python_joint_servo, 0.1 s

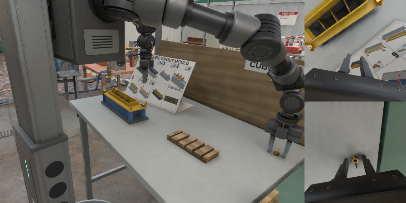R joints 74 48 -123 45 -49 21 -83, 518 -610 834, 0 0 -100, 2 -100 0, 40. L joints 99 7 -122 103 -58 2 -48, 470 80 972, -1 0 -100, 80 61 0, 28. Torso joints 851. Base. Camera -307 -736 1277, 67 65 -36, 71 -71 4
right.servo_j([1.300, 0.835, -2.145, 0.783, -0.853, 0.371, -1.443])
right.gripper.move(0.040)
left.servo_j([1.727, 0.121, -2.122, 1.800, -1.020, 0.042, -0.845])
left.gripper.move(0.028)
torso.move(0.851)
base.move(0.000, 0.000, 0.000)

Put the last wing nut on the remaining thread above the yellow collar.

right.servo_j([1.300, 0.835, -2.145, 0.782, -0.852, 0.372, -1.443])
left.servo_j([1.726, 0.121, -2.123, 1.798, -1.020, 0.043, -0.847])
